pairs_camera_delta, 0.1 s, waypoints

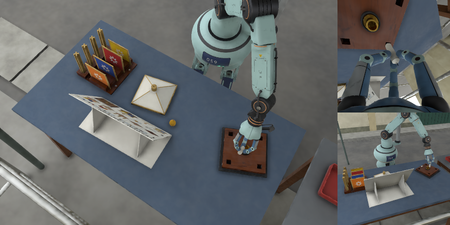R 317 151 1332, -16 75 64, -35 57 -75, 14, tips 0 -15 147, 13 7 148, -13 7 148. Base. Camera 1404, 0 -45 -89

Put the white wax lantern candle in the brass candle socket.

position x=+38 y=-22 z=+27 rotation rx=+0.2 ry=+0.4 rz=+0.8 grip=-13 thumb thumb_x=+0 thumb_y=+4 thumb_z=-2 index index_x=-13 index_y=-4 index_z=-6 middle middle_x=+14 middle_y=-3 middle_z=-6 | base forward=+0 left=+1 turn_left=+0.0
